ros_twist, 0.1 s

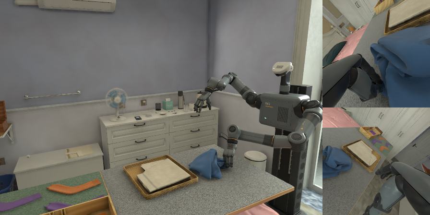R 505 -337 1152, 0 0 -100, 100 0 0, 96, tips 17 -13 122, 29 106 124, 6 107 125, -18 107 121. L 614 -10 871, -1 0 -100, -87 -49 1, 0, tips 16 -32 123, 23 -46 123, 6 -45 124, -13 -48 121. Base. Camera 1615 845 1541, -51 -83 -22, -85 53 -3

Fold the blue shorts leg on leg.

right_twist: {linear: {x: 0.000, y: 0.000, z: 0.000}, angular: {x: 0.00, y: 0.00, z: 0.00}}
right_gripper: {position: 0.096}
right_thumb: {thumb_x: 0.000, thumb_y: 0.000, thumb_z: 0.000}
right_index: {index_x: 0.000, index_y: 0.000, index_z: 0.000}
right_middle: {middle_x: 0.000, middle_y: 0.000, middle_z: 0.000}
right_ring: {ring_x: 0.000, ring_y: 0.000, ring_z: 0.000}
left_twist: {linear: {x: -0.017, y: 0.045, z: 0.068}, angular: {x: 0.00, y: 0.00, z: 0.00}}
left_gripper: {position: 0.000}
left_thumb: {thumb_x: 0.000, thumb_y: 0.000, thumb_z: 0.000}
left_index: {index_x: 0.000, index_y: 0.000, index_z: 0.000}
left_middle: {middle_x: 0.000, middle_y: 0.000, middle_z: 0.000}
left_ring: {ring_x: 0.000, ring_y: 0.000, ring_z: 0.000}
cmd_vel: {linear: {x: 0.000, y: 0.000}, angular: {z: 0.00}}
